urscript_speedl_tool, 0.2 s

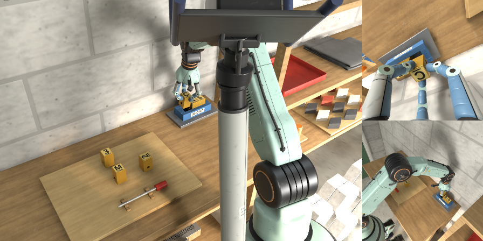R 35 796 1156, -8 99 11, -90 -12 41, 28, tips 0 -26 146, 13 8 144, -22 12 146. Base. Camera 904, 2 62 78, 100 -3 0

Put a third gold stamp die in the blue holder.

speedl(in_tool([-0.008, -0.002, 0.009, 0.00, 0.00, 0.00]), a=5)
rq_move(231)
set_thumb([0.000, 0.000, 0.000])
set_index([0.005, 0.004, 0.001])
set_middle([0.004, -0.002, -0.005])
set_base([0.000, 0.000, 0.00])
